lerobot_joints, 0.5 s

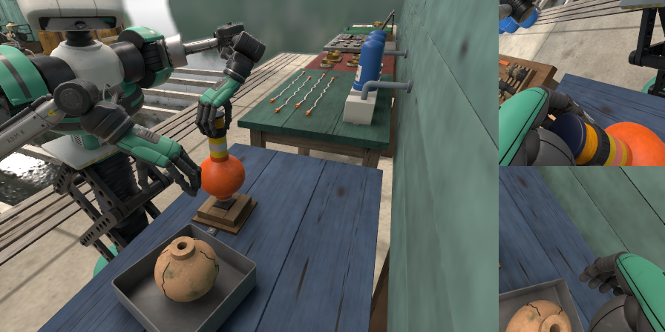R joints 60 56 -38 119 71 -80 15, 491 -168 1010, 1 0 -100, 82 57 1, 80, tips 15 -1 124, 21 95 126, 3 94 126, -12 95 121, -27 94 107. L joints 108 46 -93 100 132 -78 -67, 423 81 1023, 0 1 -100, 47 88 1, 44, tips 15 -16 124, 22 -76 125, 4 -75 125, -13 -69 121, -28 -71 109. Torso joints 237. Base. Camera 868 -473 1335, -45 72 -53, 86 51 -3
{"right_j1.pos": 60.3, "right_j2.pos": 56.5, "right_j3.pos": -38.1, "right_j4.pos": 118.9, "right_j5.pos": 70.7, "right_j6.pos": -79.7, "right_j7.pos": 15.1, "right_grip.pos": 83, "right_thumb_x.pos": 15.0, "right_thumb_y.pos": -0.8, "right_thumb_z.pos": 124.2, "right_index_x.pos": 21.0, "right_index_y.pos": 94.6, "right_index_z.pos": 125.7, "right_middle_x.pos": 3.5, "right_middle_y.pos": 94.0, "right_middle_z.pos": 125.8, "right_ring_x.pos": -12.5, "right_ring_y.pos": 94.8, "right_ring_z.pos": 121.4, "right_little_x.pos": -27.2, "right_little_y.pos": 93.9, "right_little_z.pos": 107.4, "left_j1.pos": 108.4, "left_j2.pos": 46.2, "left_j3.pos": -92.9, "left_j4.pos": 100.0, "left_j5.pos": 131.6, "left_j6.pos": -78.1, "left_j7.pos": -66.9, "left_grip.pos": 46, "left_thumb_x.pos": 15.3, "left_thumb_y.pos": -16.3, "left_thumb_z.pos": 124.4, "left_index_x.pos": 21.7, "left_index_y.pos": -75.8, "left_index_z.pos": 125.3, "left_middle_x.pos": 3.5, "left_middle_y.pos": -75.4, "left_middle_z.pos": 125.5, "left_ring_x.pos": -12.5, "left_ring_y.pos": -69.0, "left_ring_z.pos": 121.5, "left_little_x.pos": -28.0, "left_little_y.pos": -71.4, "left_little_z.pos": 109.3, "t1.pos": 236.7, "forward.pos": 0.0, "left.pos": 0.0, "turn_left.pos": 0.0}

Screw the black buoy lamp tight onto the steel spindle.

{"right_j1.pos": 60.2, "right_j2.pos": 56.5, "right_j3.pos": -38.1, "right_j4.pos": 119.1, "right_j5.pos": 70.8, "right_j6.pos": -79.7, "right_j7.pos": 15.1, "right_grip.pos": 83, "right_thumb_x.pos": 15.1, "right_thumb_y.pos": -0.8, "right_thumb_z.pos": 124.2, "right_index_x.pos": 21.2, "right_index_y.pos": 94.4, "right_index_z.pos": 125.6, "right_middle_x.pos": 3.5, "right_middle_y.pos": 94.2, "right_middle_z.pos": 125.8, "right_ring_x.pos": -12.4, "right_ring_y.pos": 94.0, "right_ring_z.pos": 121.8, "right_little_x.pos": -27.5, "right_little_y.pos": 96.0, "right_little_z.pos": 107.2, "left_j1.pos": 109.0, "left_j2.pos": 24.9, "left_j3.pos": -95.0, "left_j4.pos": 81.5, "left_j5.pos": 131.2, "left_j6.pos": -112.4, "left_j7.pos": -120.2, "left_grip.pos": 31, "left_thumb_x.pos": 15.3, "left_thumb_y.pos": -31.7, "left_thumb_z.pos": 122.4, "left_index_x.pos": 20.7, "left_index_y.pos": -65.7, "left_index_z.pos": 124.3, "left_middle_x.pos": 4.4, "left_middle_y.pos": -70.7, "left_middle_z.pos": 124.5, "left_ring_x.pos": -12.5, "left_ring_y.pos": -68.9, "left_ring_z.pos": 121.5, "left_little_x.pos": -27.9, "left_little_y.pos": -71.2, "left_little_z.pos": 109.3, "t1.pos": 236.4, "forward.pos": 0.0, "left.pos": -0.1, "turn_left.pos": 0.0}
